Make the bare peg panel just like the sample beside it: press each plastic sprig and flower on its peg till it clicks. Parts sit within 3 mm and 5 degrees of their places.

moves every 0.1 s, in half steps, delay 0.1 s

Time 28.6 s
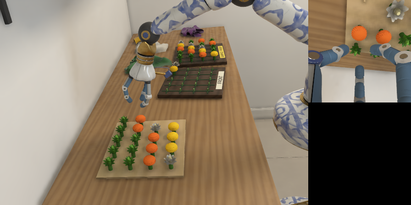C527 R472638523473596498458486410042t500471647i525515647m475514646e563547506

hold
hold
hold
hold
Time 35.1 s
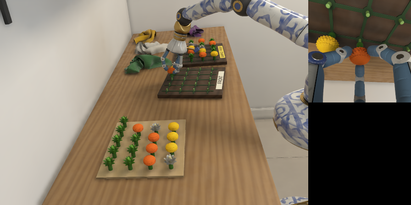C527 R506649618469595502450485415031t500477646i521512646m479512646e576568557

R500512500
R500508500
hold
hold
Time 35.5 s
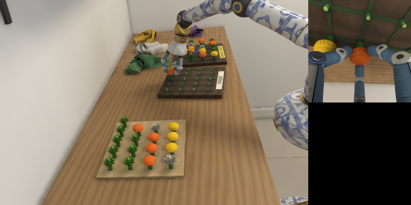C527 R506651618469595502450485415031t500477646i521512646m479512646e576568557

hold
R500516500t500513494i484490492m516491492
R500532498t500518492i478487488m522488488
R500530500t500518491i478486487m523487487
Rt500517492i479486488
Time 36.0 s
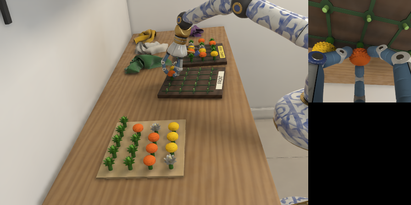C527 R506653618468595502450486415030t500478645i519512645m479512645e576569557

R500508498t500518492i478486488m523487488
R500492498t500517492
R500488498
hold
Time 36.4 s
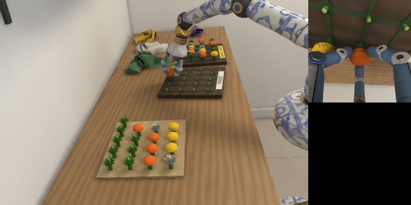C527 R506653618469595502450485415030t500478646i519512646m479511645e576569557

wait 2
Rt500510496i488493494m512494495
Rt500501500i499500500m500500501
Rt500499500i501500500m499500500
Rt500499500i501501500m499501500
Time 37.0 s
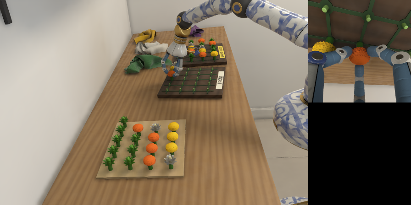C527 R506652618469595502450485415032t500476647i521512647m478512646e576569557

Rt500498499i501501499m498501499
Rt500498499i502501499m497502499
Rm498501500
Rt500498500i503502500
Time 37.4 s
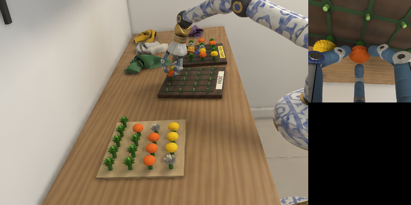C527 R506651618469595502450485415038t500473646i523513646m476513645e576568557

R500492498t500498501m499501501
R498476496t500498501i502501501m499501501
R489466479
R475464452t500499500m499501500e487464465
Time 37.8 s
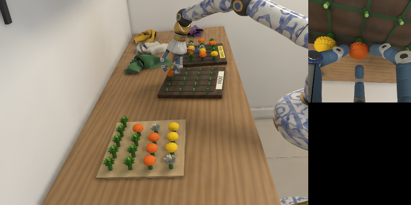C527 R505647616469595502450485415042t500471647i525514646m475514646e576566556

R461468425e478458450
R453478408498498498500
R447486402
R445492400500496500500
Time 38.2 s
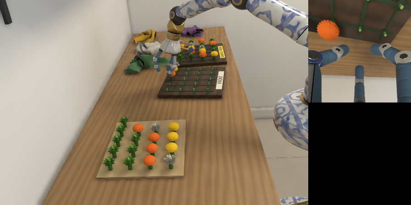C527 R494642596470595501451485414043t500471646i525514647m474514646e571558545

R447494400500496500500
R449494400500496498500
R447498400498496498500
R447498400498496498500
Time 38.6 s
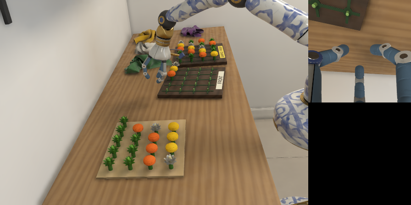C527 R483642575470596500453485413043t500471646i525514647m474514646e566555534

R447500400498496498500
R447502400500494500500
R447504400500496500500
R447506400500496500500
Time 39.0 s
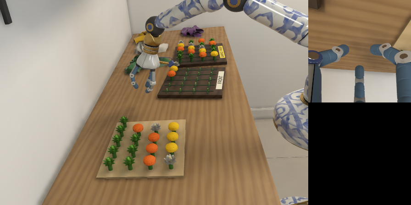C527 R473642556471596499455486412043t500471646i525514647m474514646e561556524

R447508400498496498500
R447508400
R451512406500498500500
R456516415
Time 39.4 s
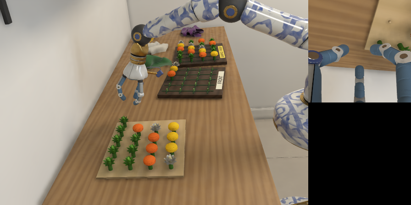C527 R462644535473596498457486411043t500471646i525514647m474514646e555563514

R467520435
R479522460
R489518481
R496508494
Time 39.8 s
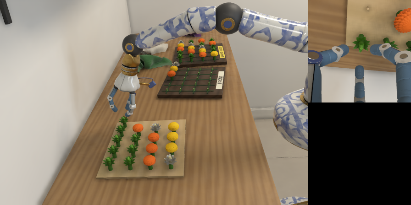C527 R457648526472596498457486411043t500471646i525514647m474515646e551569510

hold
hold
hold
R500508500e496504494
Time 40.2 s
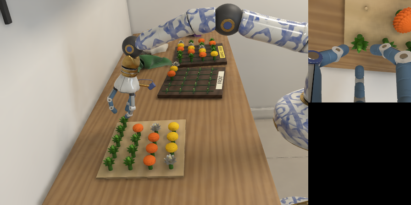C527 R456649525472596498457486411043t500471646i525514647m474515646e551569510

R500518500
R500528500
R500530500
R500524500
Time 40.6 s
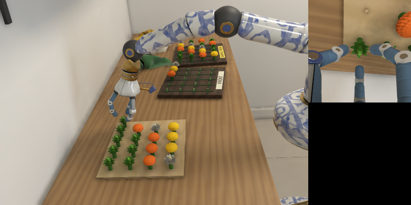C527 R457654525472596498457486411043t500471646i525514647m474515646e550571509

R500516500
hold
R500502500
hold
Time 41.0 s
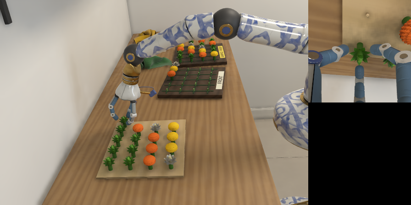C527 R456656525472596498457486411043t500471646i525514647m474515646e550572509

Rt500504500i496498500m504498500
hold
Rt500504500i496498500
Rt500504500i496497500m504498500
Rt500504500i496497500m504498500
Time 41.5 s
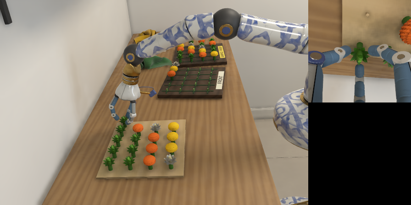C527 R456656525472596498457486411033t500476647i521512647m478512647e550572509

Rt500502500i499500500m500501500
Rt500506497i491495495m508495496
Rt500513494i482490490m518490491
Rt500519491i476485485m524486486
Ri477486487
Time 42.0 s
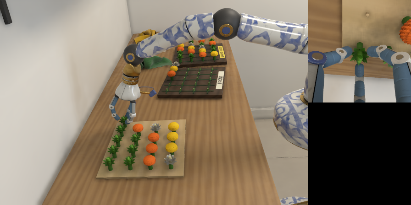C527 R456656525472596498457486411029t500477646i519512646m480511646e550572509

R500494500m522488487
R500484500
R502470500i478486487
R502460502
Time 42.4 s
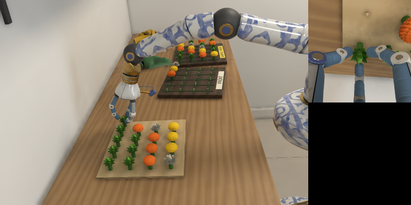C527 R456653525472596498457486411028t500478646i519511646m480511646e551570509

R511450517
R523444542
R539448567
R550462586500502500500
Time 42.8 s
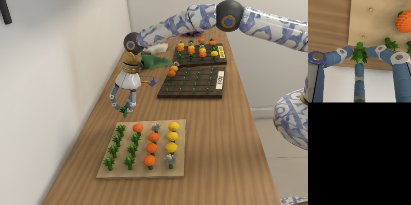C527 R460643531472596498457486411028t500478646i519511646m480511646e555562512

R555476596500504500500
R557484598
R557490598500504498500
R557492598500506498500
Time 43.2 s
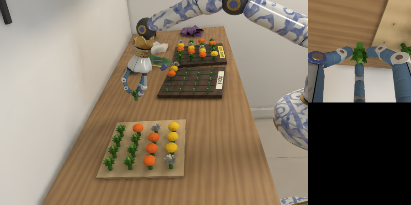C527 R471638551471596499456485412028t500478646i519511646m480511646e562554522

R559494601500506500500e525486540
R559496601500504500500
R557498598500504500500
R557502600500504500500
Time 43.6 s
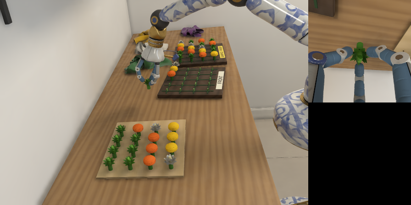C527 R484637572471596500452485413028t500478646i519511646m480511646e568552531

R557504600500504500500
R557506598500504500500i479485487
R553514592
R546526580502502500500
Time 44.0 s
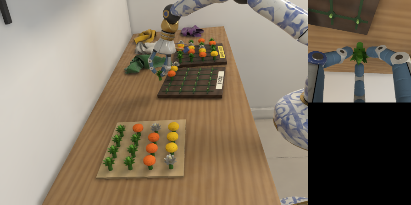C527 R496638593471596500450485415028t500478646i519511646m480511645e573554542

R534534559
R520534532
R509526513
hold
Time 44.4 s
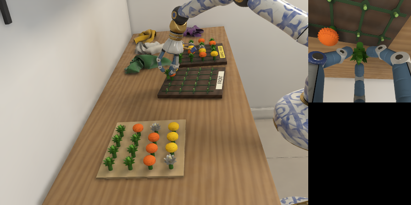C527 R502645603471596501450485415028t500478646i519511646m480511645e574558548

R500502500
hold
hold
R498508500
R500516500
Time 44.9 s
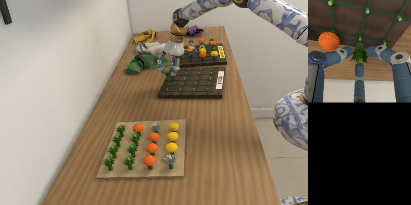C527 R502647604471596501450486415028t500478646i519511646m480511645e574558548

R500518500
R500514498
R500514498
R500518500m522489488
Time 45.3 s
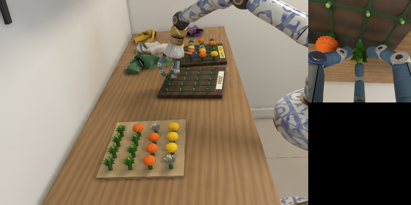C527 R502650603471596501450486415028t500478646i519511646m480511645e573560548

R500526502
R500532500
R500530500
Rt500517492i477487487m522487488
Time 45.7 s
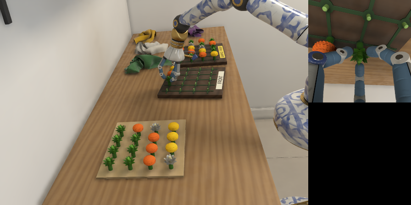C527 R502653604470595502450486415029t500478646i519511645m480512645e573561549

R498510500
R498496500
R498492500
hold
